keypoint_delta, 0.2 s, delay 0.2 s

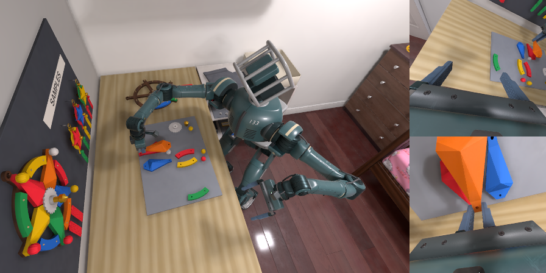R -276 991 635, 1 100 0, 26 0 -97, 18. L 224 864 309, -76 64 -10, -24 -12 96, 110. Base. Camera 1077, 4 81 59, 100 -5 0

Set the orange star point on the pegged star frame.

R500500500501500494498500505 L500500500 B481471500
